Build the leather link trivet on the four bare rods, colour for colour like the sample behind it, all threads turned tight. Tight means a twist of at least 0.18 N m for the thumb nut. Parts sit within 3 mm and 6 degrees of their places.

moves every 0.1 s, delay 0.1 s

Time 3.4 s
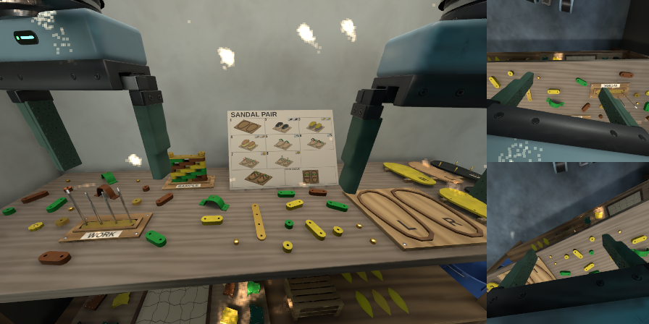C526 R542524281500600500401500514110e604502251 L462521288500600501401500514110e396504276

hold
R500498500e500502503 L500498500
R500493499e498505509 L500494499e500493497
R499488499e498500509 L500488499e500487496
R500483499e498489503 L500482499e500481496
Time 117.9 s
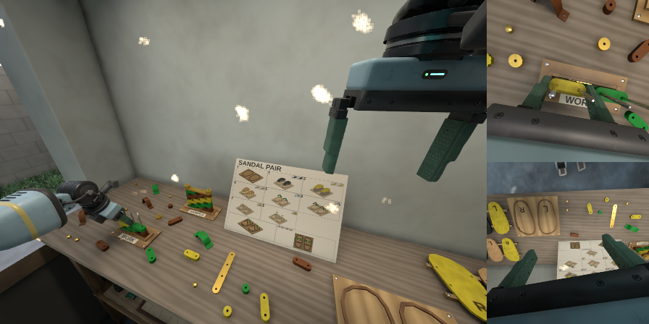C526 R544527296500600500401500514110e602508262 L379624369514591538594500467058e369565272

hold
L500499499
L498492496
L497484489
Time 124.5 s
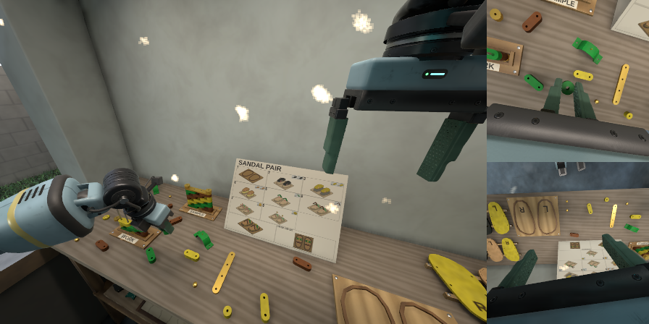C526 R544527296500600500401500514110e602508262 L432602344516594532594495467020e369560273

L445487523499499500500
L450492521
L456497518499500500500
L463502515
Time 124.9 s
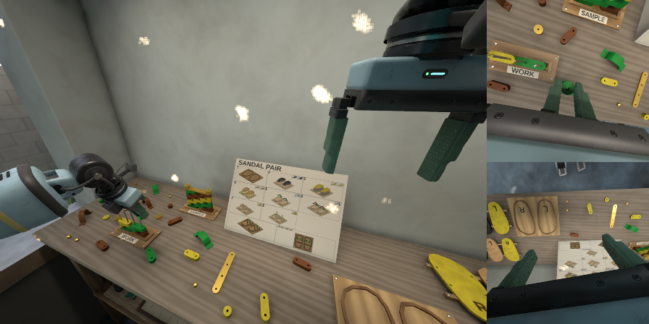C526 R544527296500600500401500514110e602508262 L410598353516594530594494468020e366559268

L472505512
L480506508
L488505505
Le500497501
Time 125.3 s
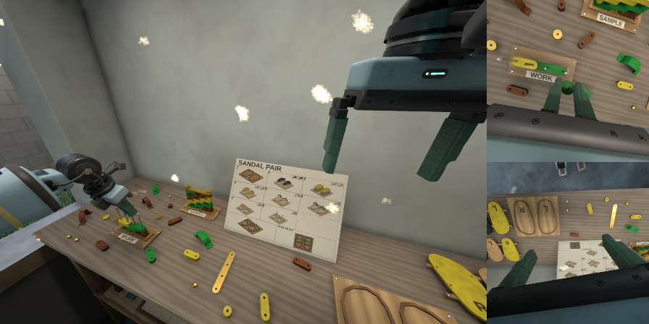C526 R544527296500600500401500514110e602508262 L400600357516594530594495468020e366559268

hold
hold
hold
L500500501
L501500503
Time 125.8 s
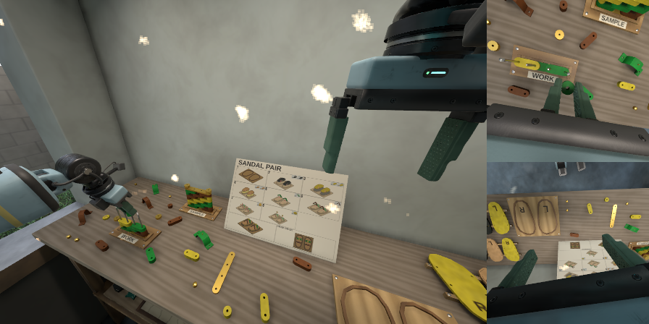C526 R544527296500600500401500514110e602508262 L400600357516594530594495468020e366558268

L502500505
L503501506
L502501506
L502501505501500499500
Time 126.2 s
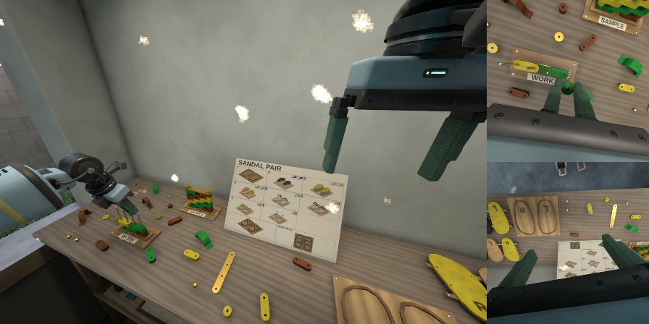C526 R544527296500600500401500514110e602508262 L401600359516594530594495468020e367558270

L502500505
L502501505
L502502505
L501503503
